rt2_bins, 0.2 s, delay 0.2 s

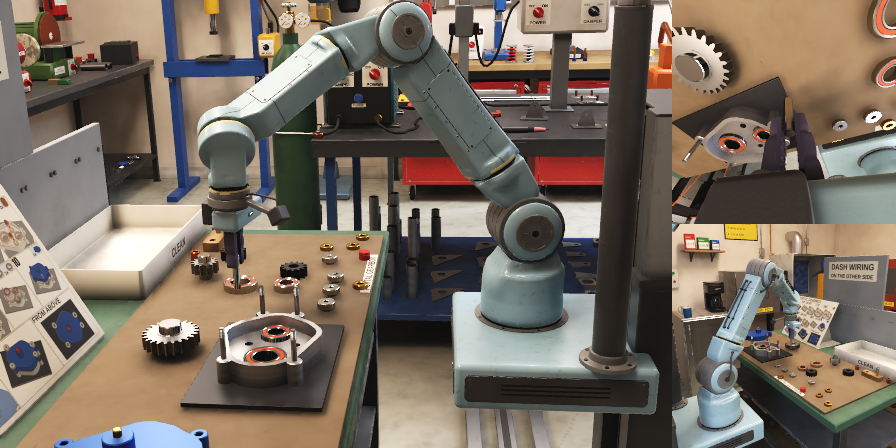R 533 220 126, 1 0 -100, -18 -98 0, 11. Base. Camera 208 1418 563, 13 -95 -30, -99 -12 -3

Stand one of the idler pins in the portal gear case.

0 114 161 127 129 128 141 254 128 128 128
